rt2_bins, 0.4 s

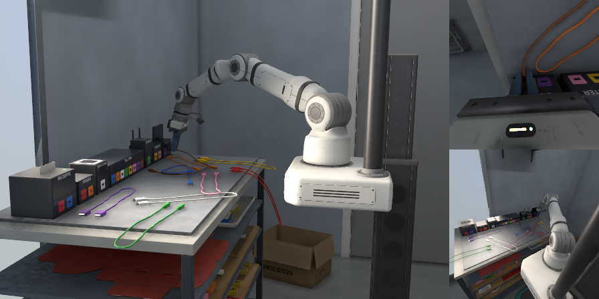R 705 -431 44, 23 0 -97, -1 100 -1, 10. Base. Camera -19 1758 434, 22 -96 -17, -97 -23 0

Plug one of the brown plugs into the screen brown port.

0 130 128 128 127 129 128 197 128 128 128
